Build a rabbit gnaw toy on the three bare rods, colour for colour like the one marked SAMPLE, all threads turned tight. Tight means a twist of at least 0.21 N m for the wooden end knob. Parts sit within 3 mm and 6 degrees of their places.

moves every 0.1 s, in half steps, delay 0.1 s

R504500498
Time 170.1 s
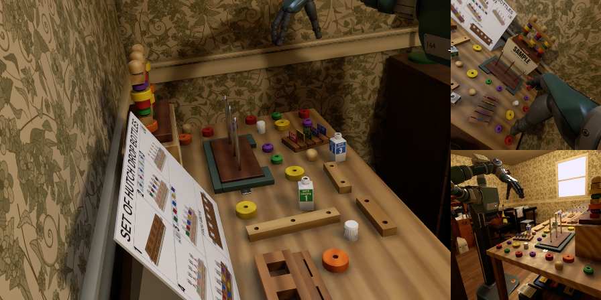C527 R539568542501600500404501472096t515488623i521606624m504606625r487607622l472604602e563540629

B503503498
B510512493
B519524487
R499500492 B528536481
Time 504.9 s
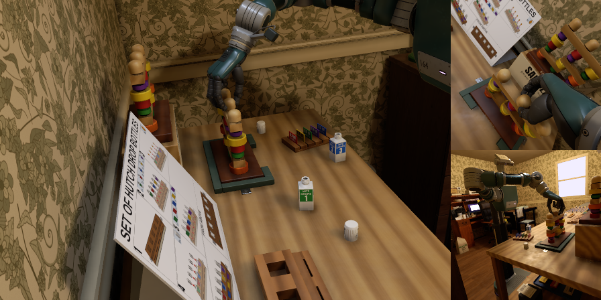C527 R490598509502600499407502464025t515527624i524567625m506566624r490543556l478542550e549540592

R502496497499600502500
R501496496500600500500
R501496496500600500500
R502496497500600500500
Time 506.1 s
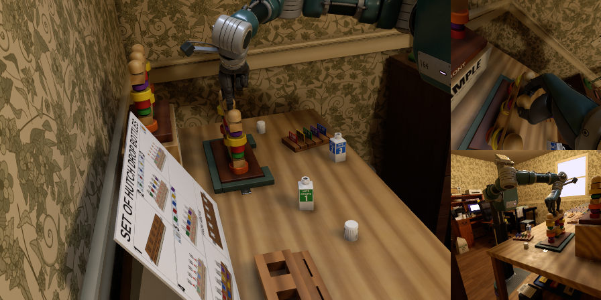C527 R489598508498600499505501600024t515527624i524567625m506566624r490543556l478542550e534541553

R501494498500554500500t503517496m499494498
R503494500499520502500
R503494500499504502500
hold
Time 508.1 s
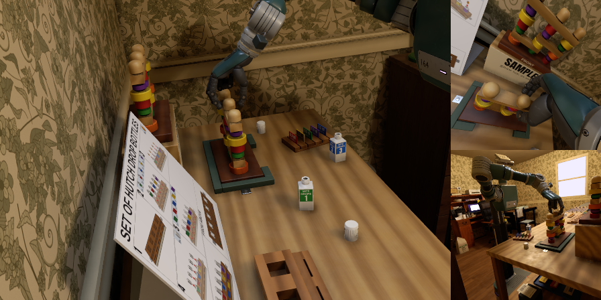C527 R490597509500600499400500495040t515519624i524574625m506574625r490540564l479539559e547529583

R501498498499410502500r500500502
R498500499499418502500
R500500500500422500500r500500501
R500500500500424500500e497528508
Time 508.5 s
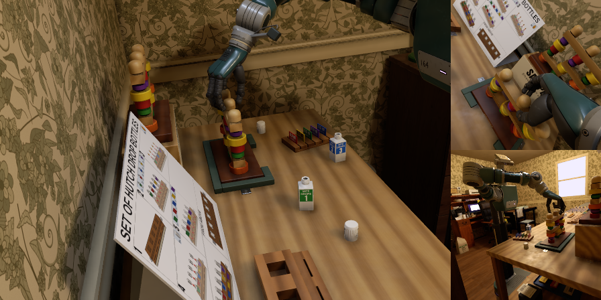C527 R490598508500600500423500437041t515519624i524575625m506574625r490540566l478539560e552534593

R501500498500424500500
R502500497500420500500
R504500498500414500500e471544475
R503500500500406500500
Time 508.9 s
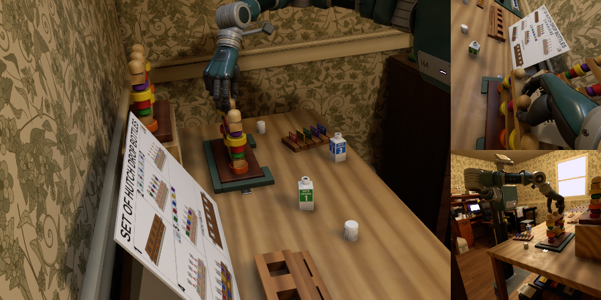C527 R490598508501600500467500406041t515519624i524575625m506574625r490540566l478539560e550541593

R504498498502394501500
R504500498502384501500e448530411
R503500495502380501500
R503500495502378501500e452508375
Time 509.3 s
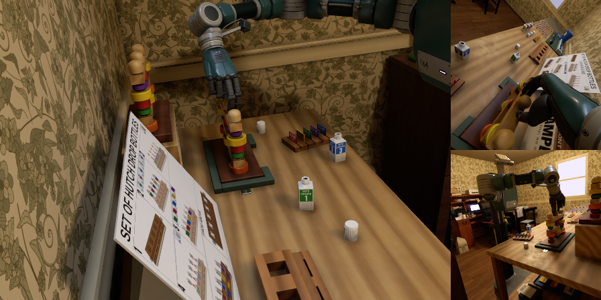C527 R489598509500600500549500413041t515519624i524575625m506574625r490540566l478539560e539549576

R505500496502376501500
R506498499502384501500
R506498499503426500500
R504498501504470501500
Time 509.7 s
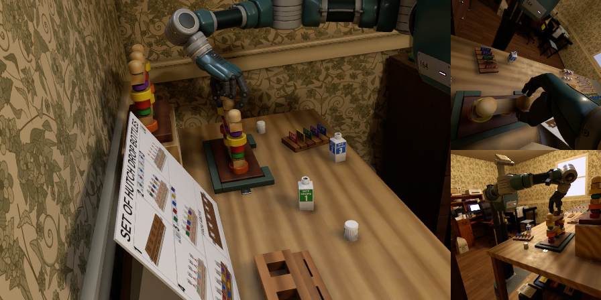C527 R490598508500600498594499466041t515519624i524575625m506574625r490540566l478539560e533550559

hold
hold
hold
hold
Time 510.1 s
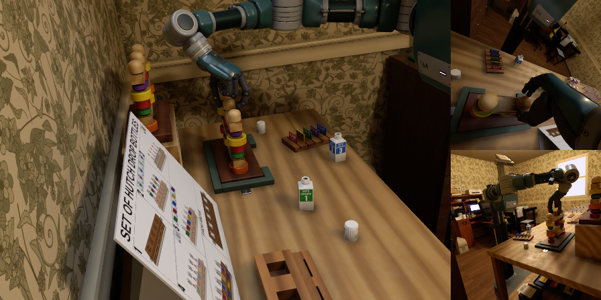C527 R490598509500600500596500471041t515519624i524575625m506574625r490540566l478539560e533550555

R502500497500502500500t500506500i500495500m500494500
R503500500500504500500t500511500i500490500m500489500
R503502500500508500500t500512500i500489500m500489500
R504500498500510500500t500499500i500496500m500494500
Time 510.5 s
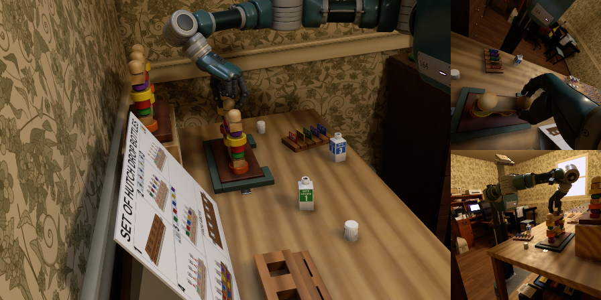C527 R489598509500600500595500468027t514524625i524566625m506566626r490540566l478539560e533550555

R504500498500512500500t501501499m500498499
R504500498500514500500t501511497i499498499m500496498r500500499l500500499
R503500500500518500500t502520495i499494498m500493497r500500497l501500497
R503500500500524500500t502518496
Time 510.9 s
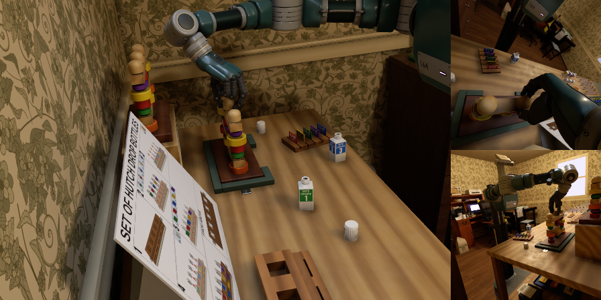C527 R490598508500600500592500461026t514524624i524565625m507565626r490540565l478539559e533550557

R504498498500542500500r500500497l501501497
R504498498500572500500t503517496i499494499m499492497r500500497l501501497
R503498500499592502500t503519495i499493498m499491496
R503498500499600502500t503521494i499492498m499490496r500500497l500500498
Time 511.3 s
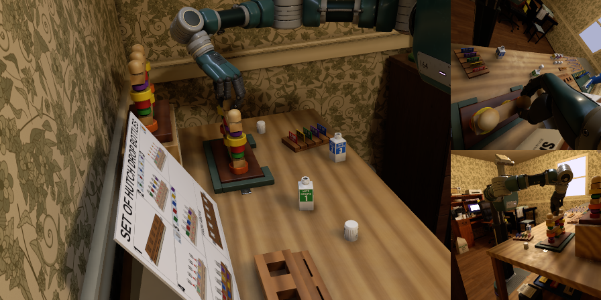C527 R489598508500600501571500430025t514525624i524565625m506565626r490540561l479540555e535552566

R503498500500602500500l500500498
R503498500498604499500t504521494i498491498r500501497l500500498
R503498500499604502500l500501498
R503498500499602502500
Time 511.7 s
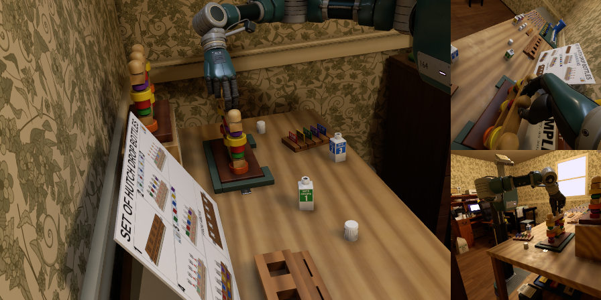C527 R489598508501600501508501400024t514526624i524565625m506565625r490540558l479540553e543552585

R503498500500602500500i499490497m500489496r500501499l500501499
R503498500500602500500
R502498497500602500500
R502498497499602502500r499501499l500501499
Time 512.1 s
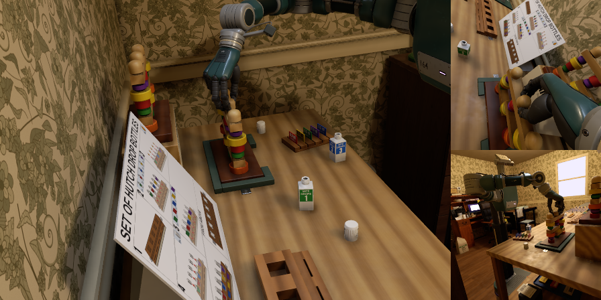C527 R489598508502600500434501425024t514526624i524565625m507566626r490541557l478541551e551545595

R504498498499602502500
R502498497500602500500
R502498497500604500500
R502498497500604500500
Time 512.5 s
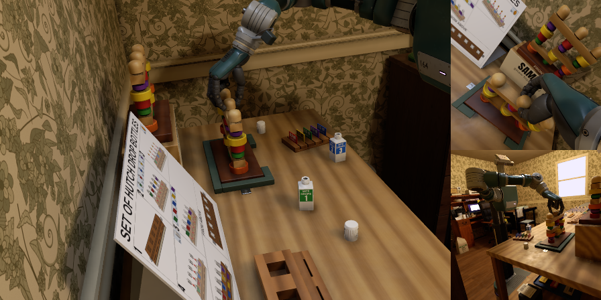C527 R489598508502600498401501487024t514526624i524565625m507566626r490542556l478542551e547540589

R502496497502584501500
R502496497502548501500
hold
hold
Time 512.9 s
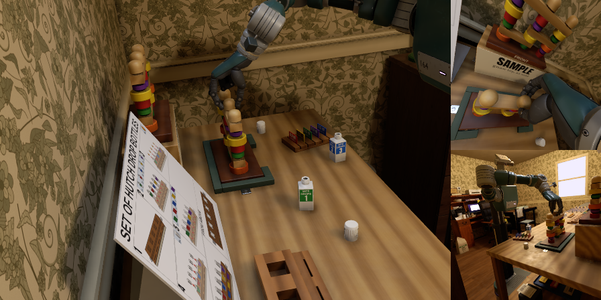C527 R489598508500600497403501525024t513526624i524565625m507566626r490542556l478542551e543539581

hold
R502496497502496501500t503511498i499495499m499493498e502490501
R502496497502492501500t500501500i500499500m500499500
R501496498502486501500t500499500i500501500m500501500
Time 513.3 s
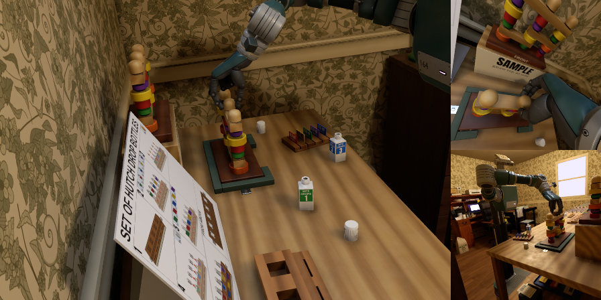C527 R489598508500600498403500523025t513526624i524565625m506566626r490542556l478542551e543538581

R503498500502478501500t500499500i500502500m500502500
R503498500502450501500t500499500i500502500m500502500
R503500500503422500500t500498500i500503500m500503500
R502500501503406500500t501494500i500507500m500508499r500498502l500499501e531518557
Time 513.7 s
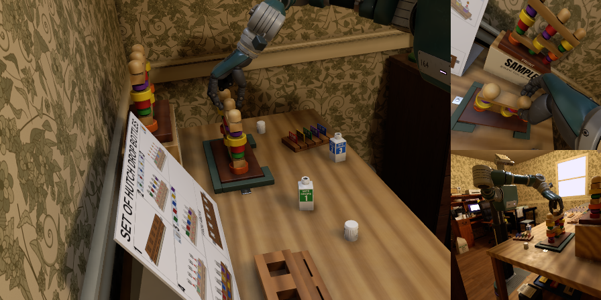C527 R489598508500600499400500498030t513523625i524568626m506569626r490542556l478542551e545538585

R503500500502402501500m500506499r500498506l501498505
R502500497500406503500t502497500l500498504
R502502497500412503500t501500500l500500504
R501500498500436503500t501501500r500500502l501499504
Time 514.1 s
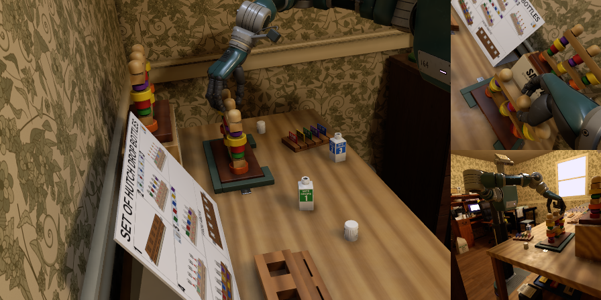C527 R489598508500600500422500437041t514519625i524574626m506575625r490540561l478540555e550542594

Rr500500502l501499504
R503498500500492500500r500500502
Rr500500502
Rr500500502
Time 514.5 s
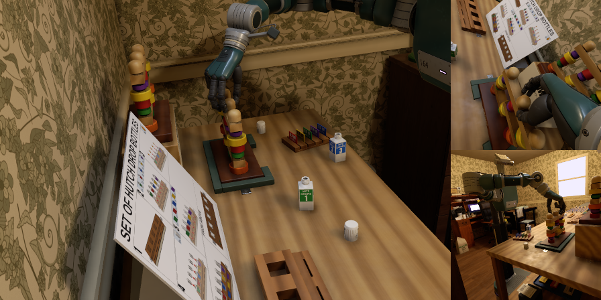C527 R489598508499600500437500422040t515519625i524574626m506575625r490540564l479539559e551545595

Rr500500502
hold
hold
R503500500
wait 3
R504500498500504500500t500504500i499495500m500496500
R506500499500508500500t500510500i499490500m500490500
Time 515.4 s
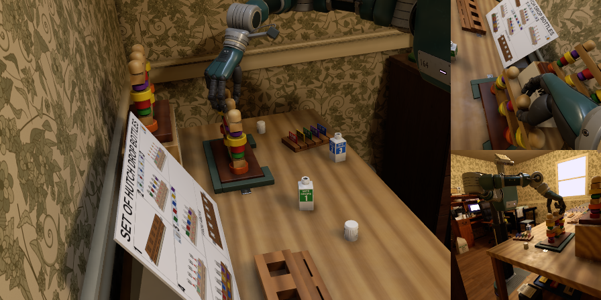C527 R489598509499600500437500422040t515519625i524574626m506575625r490540566l479539559e551545596

R506498499500508500500t500512500i500489500m500488500e503492502
R504498498500508500500t501508498i500496499m500497499r500500499
R504500498500508500500t502516495i499492497m499495497r500500497l500501498
R504500498500508500500t503525491i498488496m499491495l501500497
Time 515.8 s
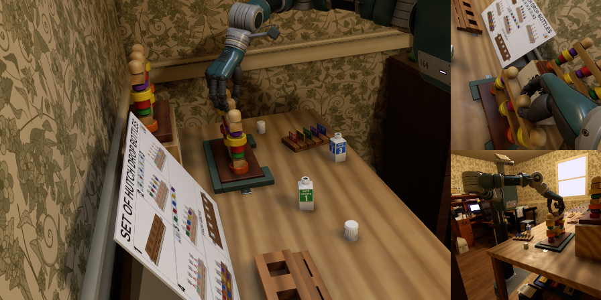C527 R489598509499600500433499426026t514526625i524567626m507567626r490540566l479539559e551544596

R502498497500508500500t504525491i498487496m499489496r500500497l501501497
R502498497502510501500t504525491i498486496m500489496r500500497l501501498
R502498497500516500500t505528489i497485495m500488495r500500497l501500498
R501498498500524500500r500500497l500500498
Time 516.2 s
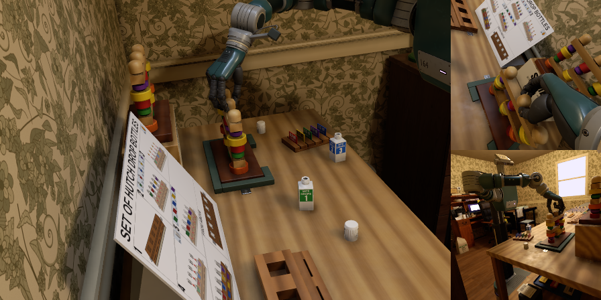C527 R490598509499600500429500430024t513528624i524567625m506567624r490540562l479540556e551544595

R501496498500528500500t506528489r500501497l500500498
R501496498502528501500t507528489r500501497l500500498
R501496498500528500500
R501498498500528500500r500501498l500501498
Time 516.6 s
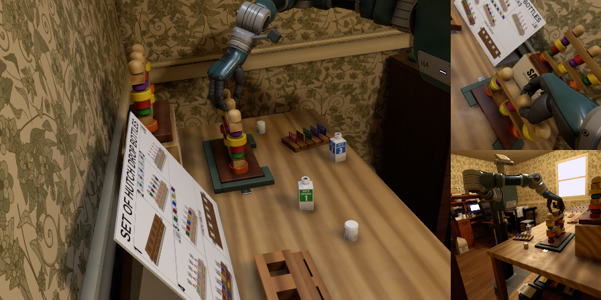C527 R490598509499600501418500443024t512528624i524567625m506567624r490540558l479540553e551542595

R501498498500528500500e495486489
R501496498500528500500
R501498498500522500500t509528489r500501499l500501499
R501498498502514501500
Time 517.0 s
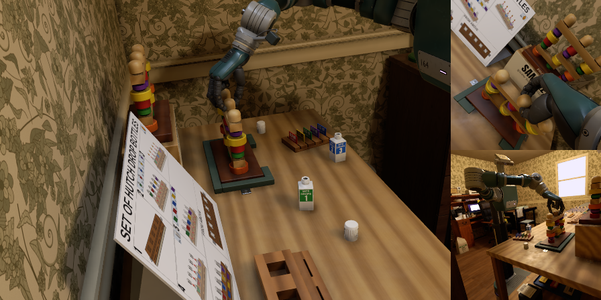C527 R490598508500600500408500460023t511528623i524567625m506567624r490541557l478541551e550540592

R503498500502510501500
R501496498500510500500t511528489r499501500
R501496498500512500500
R501496498500512500500
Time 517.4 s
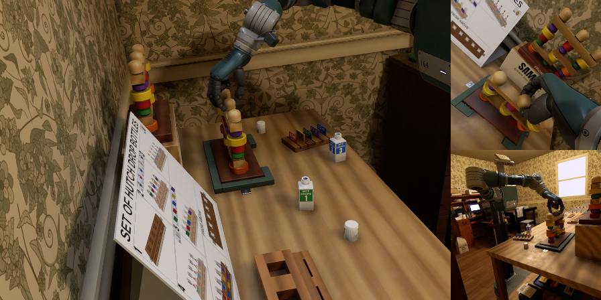C527 R490598509500600501405500467023t511528623i524567625m506567624r490542556l478542551e549540592

R504498498500510500500t512528489
R503498500500510500500
R501498498502510501500
R501498498502510501500
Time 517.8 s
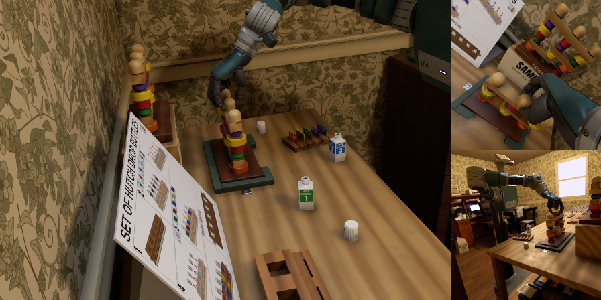C527 R490598509500600500404500474023t511528624i524567625m506567624r490543556l478542551e548540591

R501498498500512500500
R501498498500512500500t513528489m499489496
R501500498500498500500
hold
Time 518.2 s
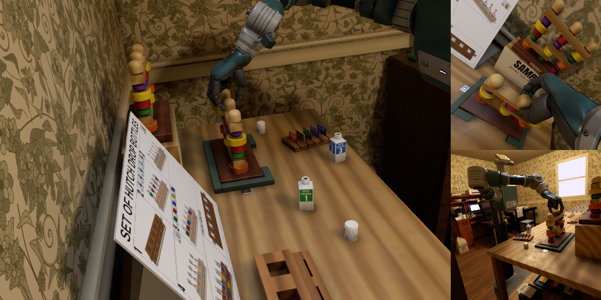C527 R490598509499600501402500480023t512528624i524567625m506566624r490543556l478542551e548539589

hold
R502498497
Ri497484495m501492497
Rt509521493i497488497m501494498
R502500497t503507498i499496499m500498499
Rt500499500i500501500m499500500
Rt500499500i500501500m499501500
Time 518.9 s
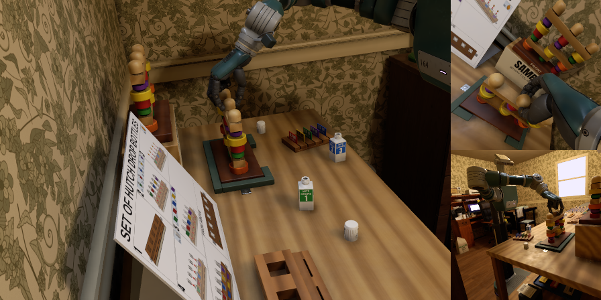C527 R490598509499600501403500477025t513527624i524568625m505566624r490543556l478542551e548540590

R502496497t500499500i500502500m500502500
R503482495t501499500i500502500m500503500
R504466491t501494500i500505500m500506500r500499501l500499501
R506450475500494500500t502489500i500509500m501510501r500499504
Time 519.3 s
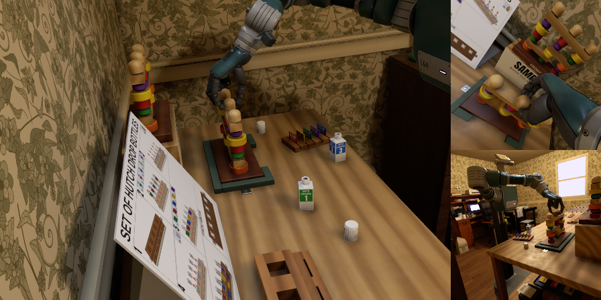C527 R489595508499600500403499478032t513524624i524571625m505569624r490542556l478542551e548538590

R510448455501488498500t501492500i500506500m501507501l501498505
R511460434500478500500m501504501r500499507l501499504e484478461
R513484423500472500500l501499506
R514516429500472500500t501500500r500499505
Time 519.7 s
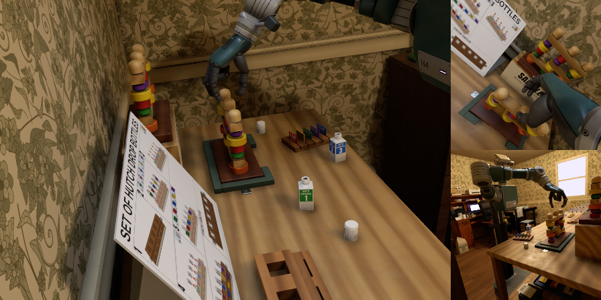C527 R491588496500600501406500465046t514516624i524577625m506577625r490541563l478540556e545534583

R516540443500474500500r500500502l501499503
R512546467500482500500r500500501l500500502
R506540485500490500500
R503528495
